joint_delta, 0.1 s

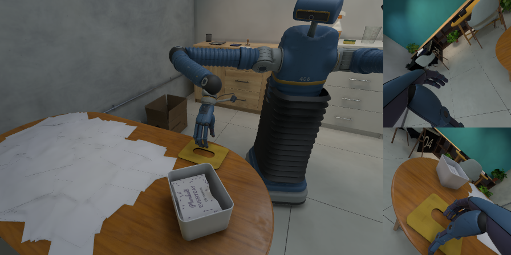R joints -31 96 38 118 64 -61 63, 648 -552 47, 3 10 -99, 93 -36 -1, 72, tips 15 -2 142, 23 85 142, 6 86 142, -10 86 138. L joints 108 10 -64 70 57 -98 51, 882 -70 374, 0 0 -100, -100 0 0, 116, tips 15 27 139, 23 -111 142, 6 -111 142, -10 -112 137. Torso joints 237. Camera 1361 -536 537, -85 -11 -52, -11 99 -2

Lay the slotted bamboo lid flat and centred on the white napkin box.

R488501487500483519513499t500499500i500500500m500499500r500501500
